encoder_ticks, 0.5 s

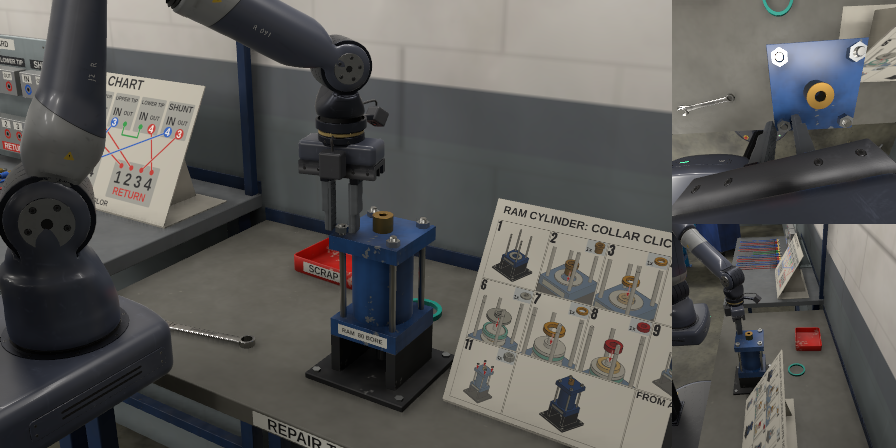R joints 38 23 97 0 60 128, 365 -241 247, 0 0 -100, 23 -97 0, 24. Torso joints 561. Base. Camera -528 -850 665, 77 53 -36, 57 -82 -2
2483,2304,3155,2047,2733,3510,24,561,0,0,2048

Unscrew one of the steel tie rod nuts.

2486,2305,3156,2050,2732,3506,12,561,0,0,2048
